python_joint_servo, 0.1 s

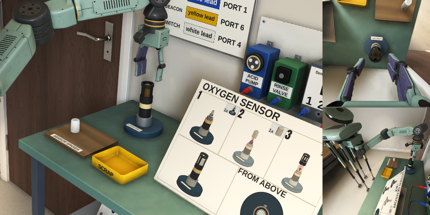R joints -35 112 87 64 71 102 143, 833 2 197, 0 -1 -100, -9 100 -1, 60. Torso joints 618. Base. Camera -187 -857 688, 72 56 -41, 65 -75 11
arm.servo_j([-0.606, 1.961, 1.515, 1.117, 1.234, 1.781, 2.497])
arm.gripper.move(0.060)
torso.move(0.618)
base.move(0.000, 0.000, 0.000)

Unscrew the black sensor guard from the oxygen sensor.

arm.servo_j([-0.617, 1.954, 1.515, 1.142, 1.236, 1.770, 2.489])
